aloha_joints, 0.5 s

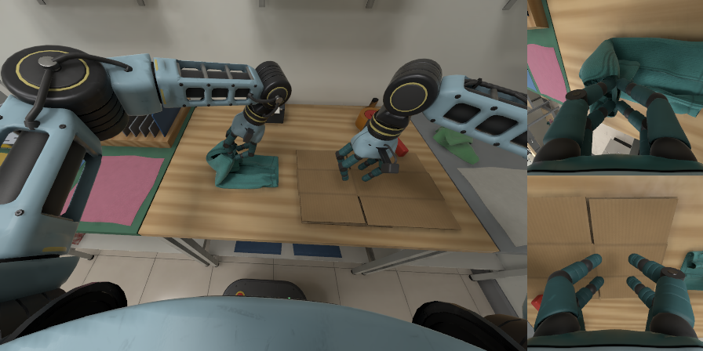R joints 102 60 -94 118 98 -93 -32, 414 -220 121, 0 0 -100, 0 100 0, 34, tips 19 -25 131, 19 25 131, -19 25 131, -19 -25 131. L joints 106 12 -108 82 -83 103 -24, 486 104 105, -1 45 -89, 0 -89 -45, 0, tips 18 9 131, 19 -6 132, -19 -7 132, -19 9 131. Torso joints 622. Base. Head 3 54. Camera 126 2 492, 58 3 -82, 5 -100 0
[1.851, 0.207, -1.891, 1.425, -1.446, 1.790, -0.427, 0.00, 0.018, 0.009, 0.131, 0.019, -0.006, 0.132, -0.019, -0.007, 0.132, -0.019, 0.009, 0.131, 1.779, 1.055, -1.632, 2.065, 1.715, -1.630, -0.562, 0.30, 0.019, -0.025, 0.131, 0.019, 0.025, 0.131, -0.019, 0.025, 0.131, -0.019, -0.025, 0.131, 0.622, 0.000, 0.000, 0.000, 0.049, 0.951]

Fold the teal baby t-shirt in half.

[1.812, -0.064, -1.986, 1.186, -1.410, 1.806, -0.423, 0.00, 0.018, -0.018, 0.114, 0.019, 0.034, 0.100, -0.019, 0.032, 0.101, -0.019, -0.028, 0.103, 1.779, 1.056, -1.632, 2.065, 1.715, -1.630, -0.562, 0.31, 0.019, -0.025, 0.131, 0.019, 0.026, 0.131, -0.019, 0.025, 0.131, -0.019, -0.025, 0.131, 0.622, 0.000, 0.000, 0.000, 0.049, 0.951]
